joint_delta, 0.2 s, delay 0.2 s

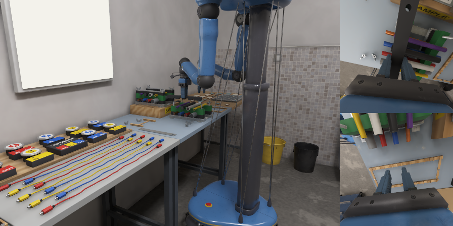R joints 0 -4 115 0 -111 80, 401 -213 160, 0 0 -100, 98 19 0, 31. L joints -29 -5 117 -1 -112 -136, 358 63 168, 1 1 -100, 26 -97 0, 30. Torso joints 805. Base. Camera -691 1404 456, 64 -73 -23, -75 -66 -1

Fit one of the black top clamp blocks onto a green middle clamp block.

R500500501500500500500 L461487490504521493470 B500500500
